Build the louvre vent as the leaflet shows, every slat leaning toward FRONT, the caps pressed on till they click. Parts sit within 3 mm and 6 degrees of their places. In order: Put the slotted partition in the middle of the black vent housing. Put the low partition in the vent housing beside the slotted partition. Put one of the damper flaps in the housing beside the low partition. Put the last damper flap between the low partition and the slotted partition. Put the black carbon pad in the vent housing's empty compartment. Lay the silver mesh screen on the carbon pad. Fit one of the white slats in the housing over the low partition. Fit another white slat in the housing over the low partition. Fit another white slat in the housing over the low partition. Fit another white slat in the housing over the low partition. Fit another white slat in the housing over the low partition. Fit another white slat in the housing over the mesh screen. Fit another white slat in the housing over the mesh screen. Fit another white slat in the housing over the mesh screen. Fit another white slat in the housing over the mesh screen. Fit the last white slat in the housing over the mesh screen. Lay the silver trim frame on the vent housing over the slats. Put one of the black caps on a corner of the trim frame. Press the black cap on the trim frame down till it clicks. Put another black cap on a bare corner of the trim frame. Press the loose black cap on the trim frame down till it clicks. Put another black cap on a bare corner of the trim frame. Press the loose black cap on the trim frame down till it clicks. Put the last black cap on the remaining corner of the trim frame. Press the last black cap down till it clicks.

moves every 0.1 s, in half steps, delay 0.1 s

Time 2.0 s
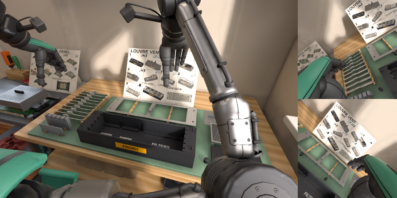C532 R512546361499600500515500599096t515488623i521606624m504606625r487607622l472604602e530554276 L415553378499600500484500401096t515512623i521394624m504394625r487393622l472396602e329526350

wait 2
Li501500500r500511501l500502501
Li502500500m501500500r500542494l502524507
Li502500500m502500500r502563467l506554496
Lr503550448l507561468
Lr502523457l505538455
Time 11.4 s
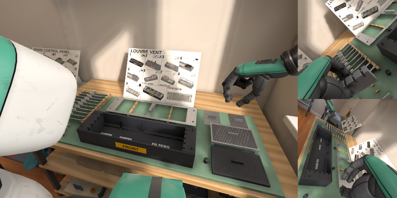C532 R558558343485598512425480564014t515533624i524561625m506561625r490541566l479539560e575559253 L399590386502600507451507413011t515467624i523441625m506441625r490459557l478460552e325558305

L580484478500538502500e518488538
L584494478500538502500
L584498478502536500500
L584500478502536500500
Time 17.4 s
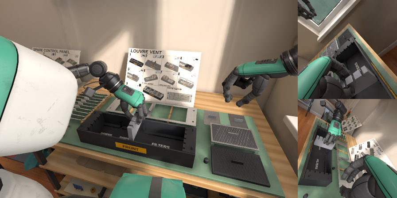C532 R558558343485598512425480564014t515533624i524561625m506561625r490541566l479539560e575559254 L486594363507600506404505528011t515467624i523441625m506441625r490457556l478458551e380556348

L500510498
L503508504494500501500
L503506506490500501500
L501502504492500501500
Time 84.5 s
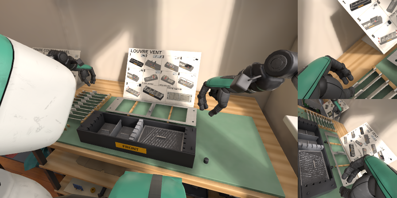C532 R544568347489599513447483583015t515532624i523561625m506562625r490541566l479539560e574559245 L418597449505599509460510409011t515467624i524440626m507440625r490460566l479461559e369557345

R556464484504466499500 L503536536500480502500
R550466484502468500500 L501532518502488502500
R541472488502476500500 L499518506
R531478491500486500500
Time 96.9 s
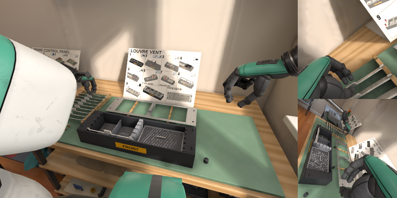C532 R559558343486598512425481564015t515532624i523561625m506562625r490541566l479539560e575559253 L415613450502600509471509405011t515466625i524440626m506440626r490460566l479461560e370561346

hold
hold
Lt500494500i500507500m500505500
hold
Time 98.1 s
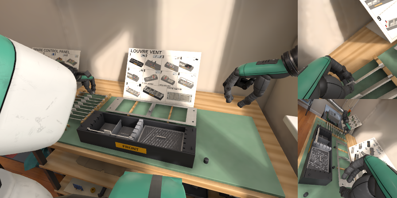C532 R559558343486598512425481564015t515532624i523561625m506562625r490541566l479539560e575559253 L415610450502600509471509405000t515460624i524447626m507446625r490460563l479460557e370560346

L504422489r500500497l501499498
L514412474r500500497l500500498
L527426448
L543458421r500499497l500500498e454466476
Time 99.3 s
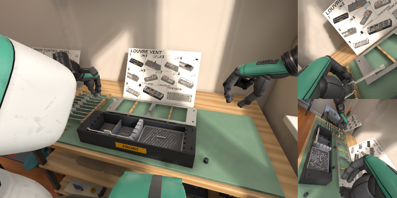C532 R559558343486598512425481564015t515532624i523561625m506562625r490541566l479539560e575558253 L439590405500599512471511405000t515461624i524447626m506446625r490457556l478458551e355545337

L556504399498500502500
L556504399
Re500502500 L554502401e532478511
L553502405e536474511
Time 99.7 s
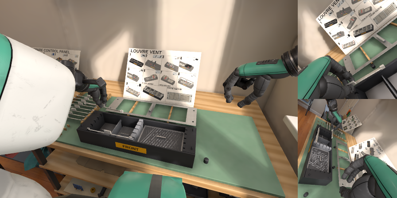C532 R559558343486598512425481564015t515532624i523561625m506562625r490541566l479539560e575558253 L451590383500599512471511405000t515461624i524447626m506446625r490457556l478459551e358543338

L546504414498500502500
L540506427
L529516447
L516524471
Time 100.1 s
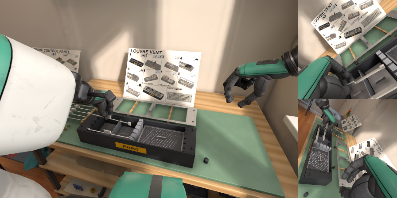C532 R559558343486598512425481564015t515532624i523561625m506562625r490541566l479539560e575558253 L460591366500599512471511405000t515461624i524447626m506446625r490457556l478459551e366539341

L506522489
L501512496
hold
hold
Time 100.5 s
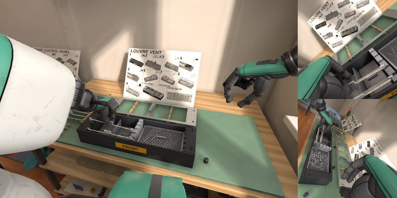C532 R559558343486598512425481564015t515532624i523561625m506562625r490541566l479539560e575558253 L461595363500599511471510405000t515461624i524447626m506446625r490457556l478459551e369540342

hold
L498502500501496494500
L498506500502494488500
L498508500502496490500
L498508500
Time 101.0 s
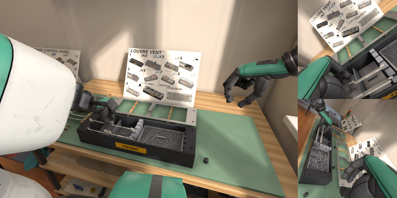C532 R559558343486598512425481564015t515532624i523561625m506562625r490541566l479539560e575558253 L462595363504599512473512404000t515461624i524447626m506446625r490457556l478459551e368541342

L500508500
L500508500
hold
hold
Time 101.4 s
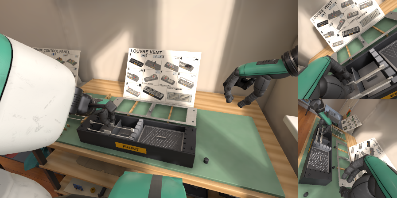C532 R559558343486598512425481564015t515532624i523561625m506562625r490541566l479539560e575558253 L461597363506599512474513404000t515461624i524447626m506446625r490457556l478459551e367542342

hold
hold
L500502500
L500506498
L500510498
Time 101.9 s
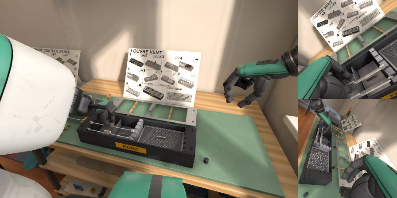C532 R559558343486598512425481564015t515532624i523561625m506562625r490541566l479539560e575558253 L461598363506599512474513404000t515461624i524447626m506446625r490457556l478459551e367542342

L500512500e506500501
L500514500e506500501
L500514500e506502501
L500508500
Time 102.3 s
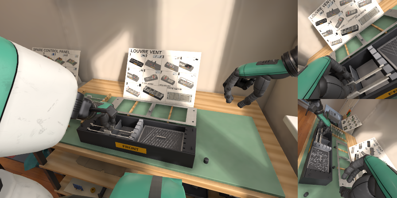C532 R559558343486598512425481564015t515532624i523561625m506562625r490541566l479539560e575559253 L461601363505599512474513404000t515461624i524447626m506446625r490457556l478459551e368543342

hold
hold
hold
Lt501489496i498507497m500505498
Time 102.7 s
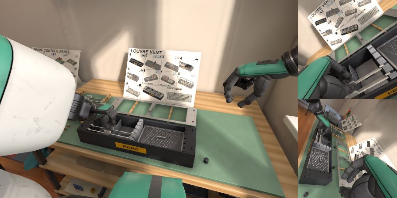C532 R559558343486598512425481564015t515532624i523561625m506562625r490541566l479539560e575558253 L461602363506599512474513404000t515461624i524447626m506446625r490457556l478459551e368543343

Lt500496499i499502499m500502499
Lt500501500i500499500m500499500
Lt500501500i500498500m500498500
Lt500501500i500498500m500498500
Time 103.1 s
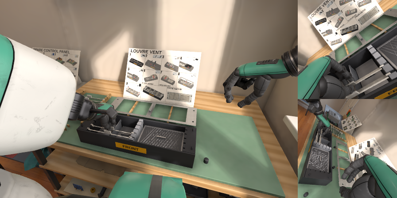C532 R559558343486598512425481564015t515532624i523561625m506562625r490541566l479539560e575558253 L461602363506599512474513404002t515463625i524446626m506445626r490457556l478459551e368543343

Lt500502500i500498500m500497500
Lt500505500i500494500m500495500r500501501l500501501
Lt500506500m500497500r500501502
Lt500506500r500502506l501502505
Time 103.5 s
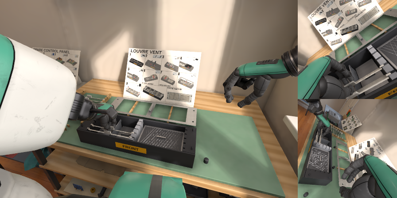C532 R559558343486598512425481564015t515532624i523561625m506562625r490541566l479539560e575558253 L461602363506599512474513404008t515464624i524442626m506441625r490457556l478459551e368543343

Lt500506500i500499500r500501504l501501504
L500498498t500506500i500501499r500503504
L499486496t500507501r500502504l500500502
L498472498
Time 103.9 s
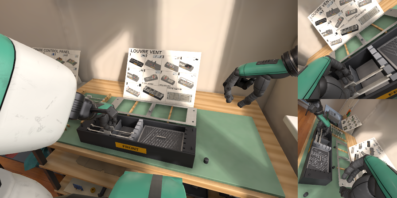C532 R559558343486598512425481564015t515532624i523561625m506562625r490541566l479539560e575558253 L462601364506599512474513404010t515465623i524440625m506440626r490460562l478460555e368543343

L492462511l500500502
L482458529t500501501r500499501
L465470554t500497500r500499501l501500502
L453484576498500500500t500495500r500499501
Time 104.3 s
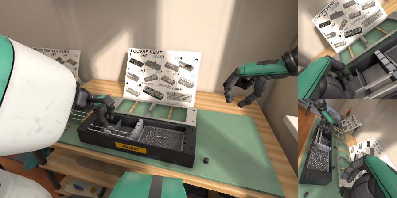C532 R559558343486598512425481564015t515532624i523561625m506562625r490541566l479539560e575558253 L459593368505599512474513404015t515471625i524441625m506440625r490460565l478461558e365541341

L446496587e459510482
L444498589r500500501l500500501
L444496589500502502500
L446498589
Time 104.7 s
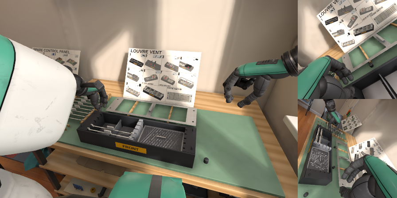C532 R559558343486598512425481564015t515532624i523561625m506562625r490541566l479539560e575559253 L447593386504599511474512404011t515466625i524440625m506440625r490460566l479461559e356543337

L446498589
L444498589e489510496
L444498589e496506499
L446498589500502500500e500508502
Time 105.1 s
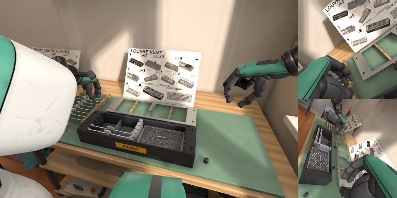C532 R559558343486598512425481564015t515532624i523561625m506562625r490541566l479539560e575559253 L436593406503599510473511404011t515466625i524440625m506440625r490460566l479461559e352547336

L446496589e509508509
L446498589e514506510
L444498589502500502500
L446498587
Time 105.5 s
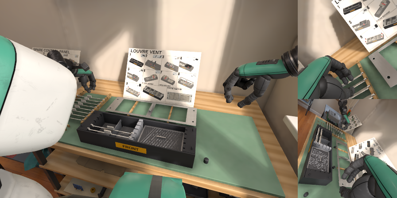C532 R559558343486598512425481564015t515532624i523561625m506562625r490541566l479539560e575559253 L424593425503600509472510405011t515466625i524440625m506440625r490460566l479461559e354548337

L453514578
L461530566500500500500
L474544546500500502500
L488552526
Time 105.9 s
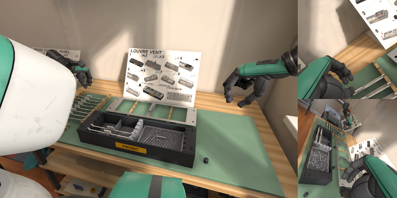C532 R559558343486598512425481564015t515532624i523561625m506562625r490541566l479539560e575558253 L414597441502600509472509405011t515466625i524440625m506440625r490460566l479461559e360552341

L495548509
L498538500
L500520498e498504500
Le500496500
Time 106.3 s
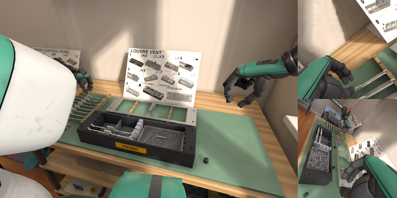C532 R559558343486598512425481564015t515532624i523561625m506562625r490541566l479539560e575558253 L413607443501600509471509405011t515466625i524440625m506440625r490460566l479461559e362556343

hold
L502498500
L500502500
L500510500500502500500
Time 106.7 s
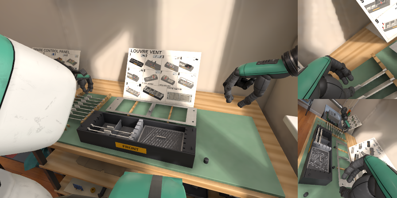C532 R559558343486598512425481564015t515532624i523561625m506562625r490541566l479539560e575558253 L413607443501600509471509405011t515466625i524440625m506440625r490460566l479461559e362556343

L500520500
L500526500
L500526500
L500518500
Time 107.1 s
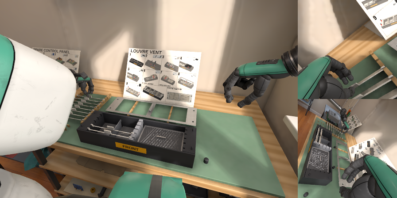C532 R559558343486598512425481564015t515532624i523561625m506562625r490541566l479539560e575558253 L413611443501600509471509405011t515466625i524440625m506440625r490460566l479461559e362558343

L500512500
hold
hold
hold
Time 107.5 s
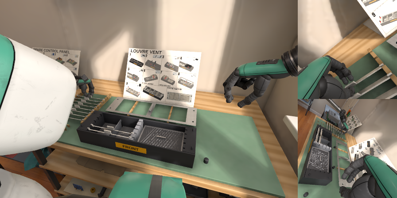C532 R559558343486598512425481564015t515532624i523561625m506562625r490541566l479539560e575558253 L413613443501600509471509405011t515466625i524440625m506440625r490460566l479461559e362559343

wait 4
Lt500494500i500504500m500505500
hold
Lt500494500i500505500m500506500
Lt500494499i500505500m500506499
L500498498t500499499i500505500m500501499
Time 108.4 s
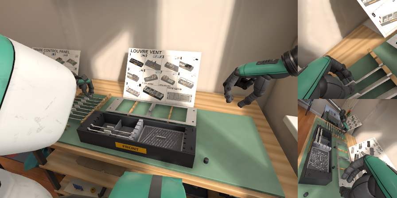C532 R559558343486598512425481564015t515532624i523561625m506562625r490541566l479539560e575558253 L413613443501600509471509405002t515462625i524444625m506445626r490460566l479461559e362559343

Lt500494498i499501499m500502498
L500490500t501488496i498502498m500504497r500500498l500500499
L500478500t502482494i498504497m499507497r500500497l501500497
L502460500i498506498r500500497
